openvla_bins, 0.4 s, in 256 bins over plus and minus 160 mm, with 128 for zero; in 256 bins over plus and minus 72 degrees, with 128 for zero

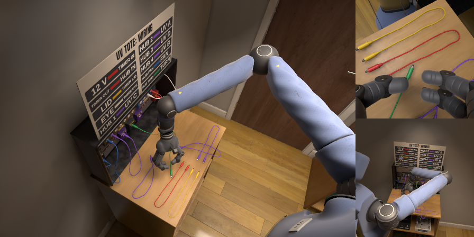R -42 232 1146, 5 85 53, -90 27 -35, 19, tips 0 -21 159, 15 20 160, -15 20 160. Base. Camera 1132, 7 -61 -79

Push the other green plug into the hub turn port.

136 152 159 127 131 130 32 128 128 128 128 128 128 128 128 128 128 128 128
